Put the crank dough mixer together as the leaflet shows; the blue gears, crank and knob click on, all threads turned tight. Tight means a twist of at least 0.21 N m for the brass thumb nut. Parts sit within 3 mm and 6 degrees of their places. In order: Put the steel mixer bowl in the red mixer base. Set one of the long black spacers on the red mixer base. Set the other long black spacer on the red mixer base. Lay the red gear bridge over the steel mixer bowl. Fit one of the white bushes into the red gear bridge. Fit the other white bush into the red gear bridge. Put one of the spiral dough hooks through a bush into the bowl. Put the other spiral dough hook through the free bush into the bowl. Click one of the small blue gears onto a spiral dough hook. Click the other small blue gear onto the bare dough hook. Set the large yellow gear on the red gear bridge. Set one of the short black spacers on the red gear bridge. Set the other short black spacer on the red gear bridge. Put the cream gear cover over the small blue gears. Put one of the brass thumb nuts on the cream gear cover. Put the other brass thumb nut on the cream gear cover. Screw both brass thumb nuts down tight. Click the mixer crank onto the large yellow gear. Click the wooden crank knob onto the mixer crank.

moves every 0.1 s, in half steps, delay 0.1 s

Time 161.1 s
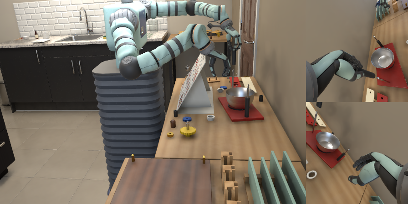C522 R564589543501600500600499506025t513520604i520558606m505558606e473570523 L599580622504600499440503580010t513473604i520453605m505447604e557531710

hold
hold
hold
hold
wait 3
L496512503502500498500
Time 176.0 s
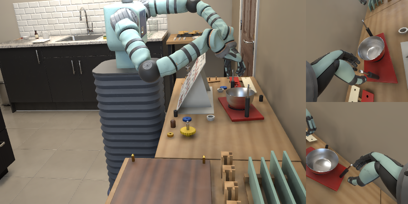C522 R585595560505597522599497488032t512517604i520561606m505561606e492578535 L600607622490599505441489580038t512486604i520435605m505436605e556525692

R562560552523520494500 L515436540500496500500
R560566550523520494500 L518434566500494500500
R555568549524520496500 L513440587500492498500e494448570
R548562544520518497500 L505444599500490498500e489446575
R537554534515516495500 L499448600500490498500e483450576
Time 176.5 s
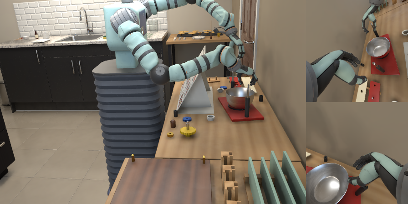C522 R603612574514590542595499469032t512517604i520561606m505561606e502587552 L604591635490599505437490577038t512486604i520435605m505436605e556513705

R524542522511512496500 L495452600500490498500
R510530510 L493454601500490498500
R503518504 L491454599502488498500
L491454599502488498500
L489454601500488498500e456474575
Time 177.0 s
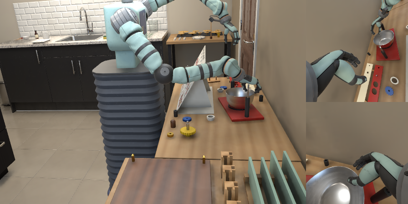C522 R610623580520585548592500462032t512517604i520561606m505561606e506589560 L603578662493600503430493571038t512486604i520435605m505436605e548500728

L488454602500488498500
L487452598502488498500
L487450598502488498500
L487454598502488498500
L487458598502486498500
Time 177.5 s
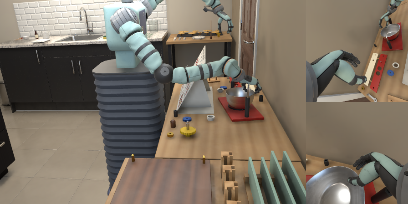C522 R610623580520585548592500462032t512517604i520561606m505561606e506589560 L601565689496600502422495562038t512486604i520435605m505436605e534494749

L496484556500486498500e472496523
L511526480500488498500
L520554427502488498500e559500441
L522558409502488498500e565508432
L520558407499488496500
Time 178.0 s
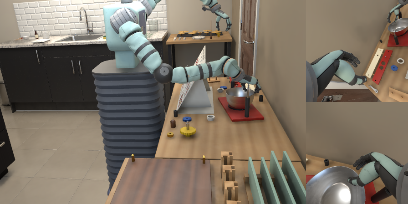C522 R610623580520586548592500461032t512517604i520561606m505561606e506589560 L602566695498600501415497553038t512486604i520435605m505436605e532494750

L517558410499488496500
L515556412499490496500
L516556416499490494500
L515552422499490494500
R498498500 L513542433499492496500
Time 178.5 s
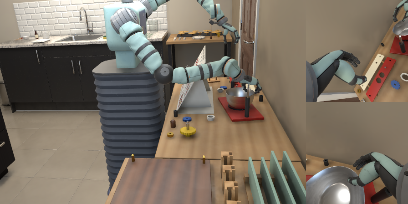C522 R610623580520586548592500461032t512517604i520561606m505561606e506589560 L608583670500600502410499543038t512486604i520435605m505435605e548498728

L509532450500494498500
L506522466500496498500
L501510482
L497502494500498498500
hold
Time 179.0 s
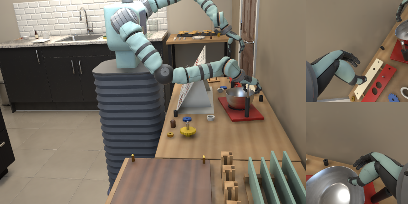C522 R610623580520585548592500461032t512517604i520561606m505561606e506589560 L611591658501600502408501539038t512486604i520435605m505435605e553506717

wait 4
L498498500
hold
L498496500
hold
hold
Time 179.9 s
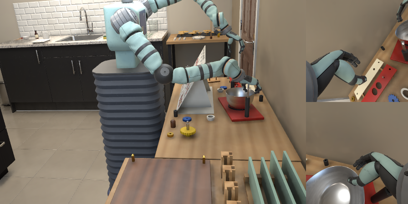C522 R610623580520585548592500461032t512517604i520561606m505561606e506589560 L611591658502600502407501538038t512486604i520435605m505435605e553506717

R496512499
R493528495
R493536497
R496536501
R496530503
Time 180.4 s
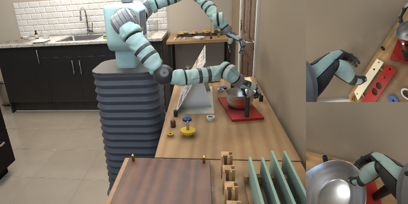C522 R609630579520585548592500462032t512517604i520561606m505561606e505590560 L611591658502600502407501538038t512486604i520435605m505435605e553506717

R494522503
R493514505
R493506505
R492500503
R492496503
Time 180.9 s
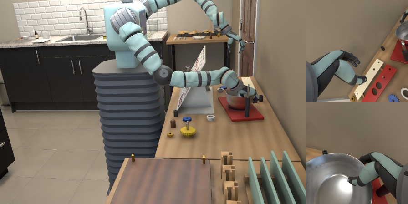C522 R608635580520585548592500461032t512517604i520561606m505561606e504591562 L611591658502600502407501538038t512486604i520435605m505436605e553506717

R494496503
R494496503
R496496503
hold
hold
hold
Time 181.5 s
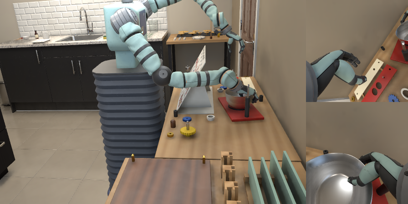C522 R608635580520585548592500461032t512517604i520562606m505561606e503592562 L611591658502600502407501538038t512486604i520435605m505435605e553506717

hold
hold
R498496502
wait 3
R496496501 L496498501
L495500495498500500500e503514506
L492500489e505530517
L492496489498500502500e507550529
L495490495498498502500e505564542
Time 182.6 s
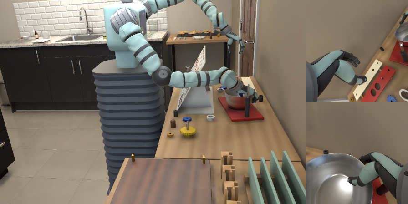C522 R607635580520585548592500461032t512517604i520562606m505561606e503592562 L610591656502600501408501538038t512486604i520435605m505435605e554509718

L502482512498494500500e500570547
L509476529500492498500e495568550
L513478538500490498500e492562544
L510480535500492500500e491540532
L505488519e496520513
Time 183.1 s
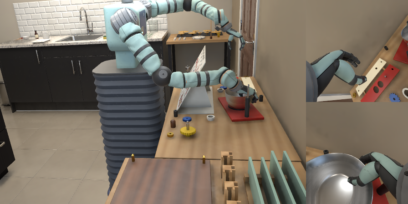C522 R607635581520586548592500461032t512517604i520562606m505561606e503592562 L612587662501600500405501532038t512486604i520435605m505436605e553526731

L499494506
hold
hold
hold
L498498500
hold
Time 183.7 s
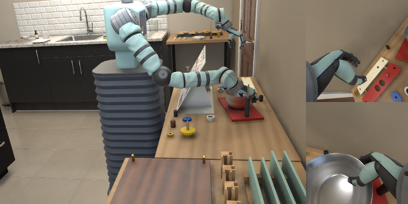C522 R607635581520585548592500461032t512517604i520562606m505561606e503592562 L613586663501600501405501531038t512486604i520435605m505435605e552528733

R502496498
R503494495
R505484495
R505474495
R504460497
R502448498
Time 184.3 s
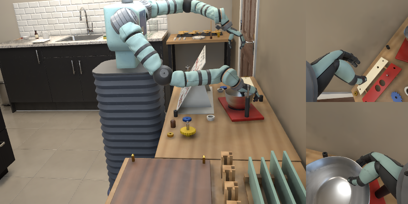C522 R609632579520585548592500461032t512517604i520562606m505561606e505591561 L613586663501600501405501531038t512486604i520435605m505435605e553528733

R498440500
R492436503
R492442503
R494448501
R484442489496496501500
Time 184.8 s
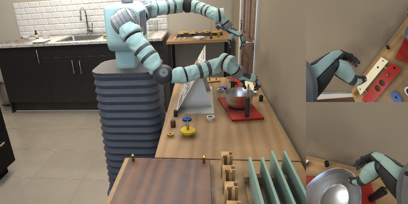C522 R609618580520586548592500461032t512517604i520562606m505561606e505589558 L613586663501600501405501531038t512486604i520435605m505436605e552528733

R465432474488490502500
R446432461482484503500
R434438449478480504500
R429446443474478505500
R427450442474478505500
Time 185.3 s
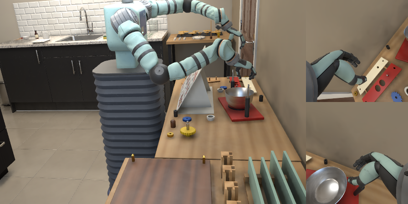C522 R598601571514591538596497471032t512517604i520562606m505561606e500585547 L613586663501600500405501531038t512486604i520435605m505436605e552528733

R424456440475478506500
R422462441473476507500
R422468441472476505500
R425474442475478506500
R434480451479482506500e449472466
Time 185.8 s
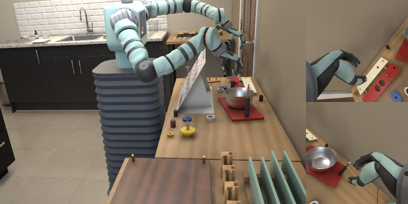C522 R577591554505599516600496493032t512517604i520562606m505561606e486576530 L613586663501600501405500531038t512486604i520435605m505435605e553528733

R446484459483484505500e457480477
R460490470487488504500
R475492482490492502500
R486494492
R494496499
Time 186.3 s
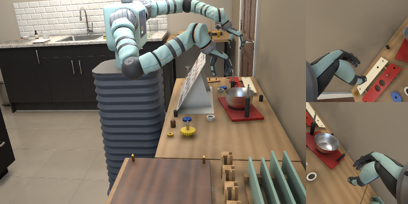C522 R564588543501600500600499506032t512517604i520562606m505561606e475571524 L613586663501600501405501531038t512486604i520435605m505435605e553528733

hold
hold
hold
R498504502e500490490 L498504502e502518500
R498518502e494480477 L498518502e502542502
R498532502e493482473 L498534500e505560503
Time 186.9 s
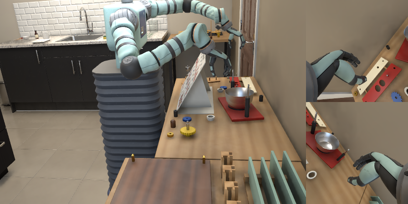C522 R564588543500600500600500507032t512517604i520562606m505561606e474569523 L613587663501600501405501531038t512486604i520435605m505435605e553529733

R498542500500500502500e496490476 L498544500e505570503
R498548500e497498480 L498550502e505570503
R498542502e499506484 L500544502e507560503
R498538502e502510487 L498538502e507558503
R498534502e502510489 L496534503e507556503
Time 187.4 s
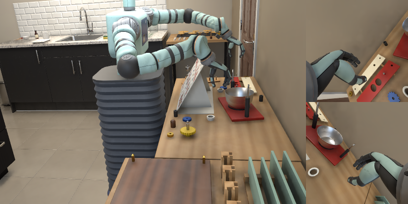C522 R564601543499600500600501506032t512517604i520562606m505561606e472568517 L613600663501600501405500531038t512486604i520435605m505436605e554547734

R498534500e502508489 L498534502e506552501
R496534501e502508489 L498536502e508552501
R496534503e502506489 L496534503e509554503
R498530502e505500491 L498530502e509554503
R498518502e505490491 L498520502e509548503
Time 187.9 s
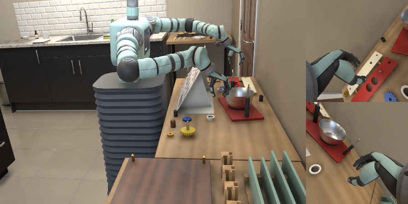C522 R564612543499600500600501506032t512517604i520562606m505561606e472569514 L613611663501600501405500531038t512486604i520435605m505436605e555562736

R496504503500500498500e503480493 L496504503e506530501
Re502484498 Le502512500
hold
R496498501
hold
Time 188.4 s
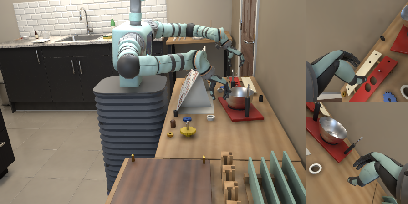C522 R564614543500600500600500506032t512517604i520562606m505561606e472565512 L613613663501600501405501531038t512486604i520435605m505435605e556568737

L500500502
L503504508500496500500e502496498
L508516523500490500500e501480504
L514530542500484500500e499464508
L518532556498480502500e496460513
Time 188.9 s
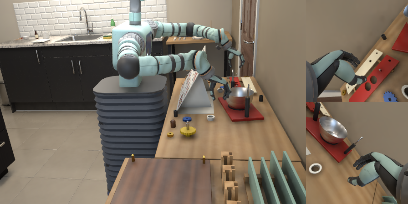C522 R564615543500600500600500506032t512517604i520562606m505561606e472566512 L614615665501600501404500528038t512486604i520435605m505435605e556566737

L515522548498484500500e496470511
L507508527500492500500e499486504
Le502496498
hold
L498498500
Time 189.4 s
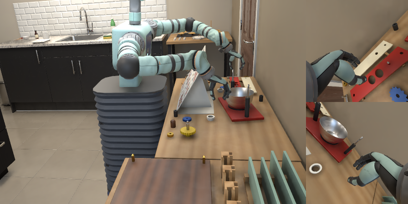C522 R564615543500600500600500506032t512517604i520562606m505561606e472566512 L617620674500600500401500517038t512486604i520435605m505435605e555559740

Lt501502500i500499500m500498500
L498508502t501507500i500493500m500493500
L498520502t500513500i500488500m500487500
L498534502t500514500i500486500m500486500
L498546500
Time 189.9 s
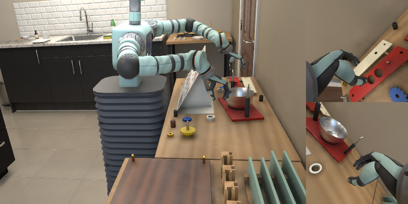C522 R564615543500600500600500506032t512517604i520562606m505561606e472566512 L617623674500600500401500517050t513492604i520429605m505430605e556561740

L496546501498500498500i500495500
L496540503
L496530503
L498518500
L498508500500500500500
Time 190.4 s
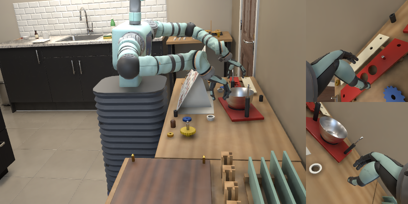C522 R564615543500600500600500506032t512517604i520562606m505561606e472566512 L617634674500600500401500517070t513502604i520419605m506420605e555568739

hold
hold
L498512502t500497500i500503500m500502500
L496528503t500493500i500506500m500505500
L496534503i500506500
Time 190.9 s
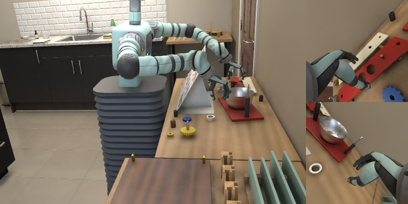C522 R564615543500600500600500506032t512517604i520562606m505561606e472566512 L617637674500600500401500517069t513502604i520420605m506420605e555570738

L498532500t500493500i500506500m500505500
L498522500t500494500i500506500m500505500
L496512503t500494500i500506500m500505500
L498504502t500494500i500506500m500505500
Lt500500501i500501500m500505500
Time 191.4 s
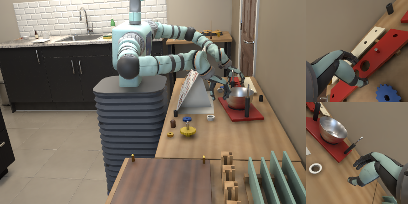C522 R564615543500600500600500506032t512517604i520562606m505561606e472566512 L617644674500600500401500517052t513493604i520428605m505427605e555574737

Lt500497500i500502500m500501500
Lt500492500i500503500m500502499
Lt500489499i500504500
Lm500503499
Li499505500
Lm500504500
L498492500t501491500
L498486500
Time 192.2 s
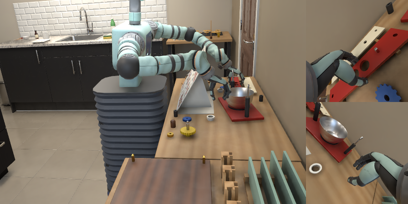C522 R564615543500600500600500506032t512517604i520562606m505561606e472566512 L617645674500600500401500517050t513491604i520429605m506429605e555575737

L500472502
L502458500e506472501
L511436492
L524418484500498500500
L531414470500496500500
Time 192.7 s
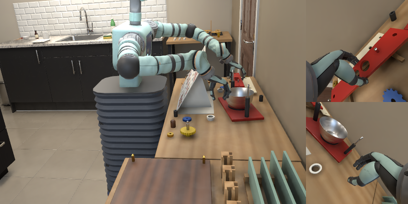C522 R564615543500600500600500506032t512517604i520562606m505561606e472566512 L619634673500600500401500517050t513492605i520429605m506429605e556569737

L531418456500494500500
L510424441500494500500
L487430429500496500500
L472438422500496500500
L462444421500494500500e512466443
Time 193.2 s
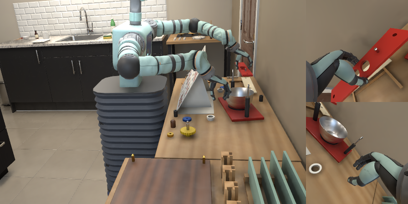C522 R564615543500600500600500506032t512517604i520562606m505561606e472566512 L622614657500600500401500512050t513492605i520429605m506429605e561560726

L456446422500494498500e510466441
L456448422500494498500e507466438
L457452426500496500500
L459454430500496500500
L466460443500496500500
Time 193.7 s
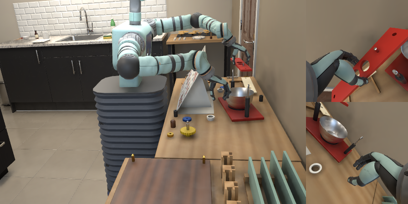C522 R564615542500600500600500506032t512517604i520562606m505561606e472566512 L611601635500600500400500507050t513492605i520429605m506429605e564550710

L472468456498496500500
L478476469t499491499i500505500
L487482482
L493490493500500500500
hold
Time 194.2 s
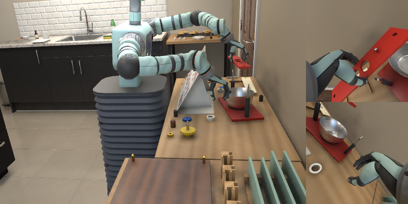C522 R564615543500600500600500506032t512517604i520562606m505561606e472566512 L606596625500600500400500505050t512491605i520429605m506429605e563546700

hold
hold
L496494503
hold
L496494503
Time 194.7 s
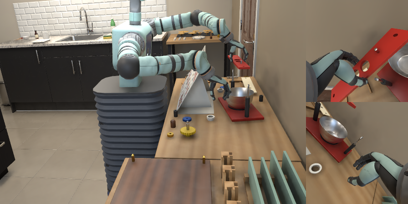C522 R564615543500600500600500506032t512517604i520562606m505561606e472566512 L606596625500600500400500505050t512491605i520429605m506429605e563545699

L497494505
hold
Lt502491500
hold
B500499500
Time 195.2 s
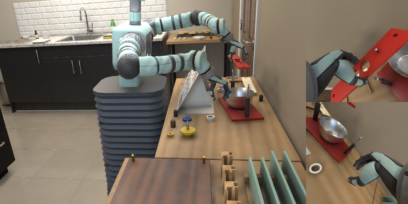C522 R564615543500600500600500506032t512517604i520562606m505561606e472566512 L606596625500600500400500505050t512492605i520429605m506429605e563545699

B500491500
B500477500
B501468500
B501469500
B500480500
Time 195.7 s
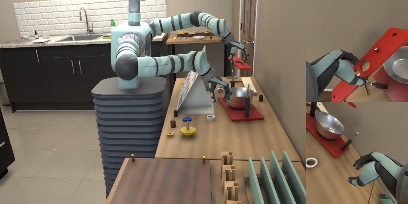C522 R563615533500600500600500506032t512517604i520562606m505561606e471566504 L604595616500600499400500505050t513492605i520429605m506429605e562545691

hold
hold
Lt499491499
hold
hold
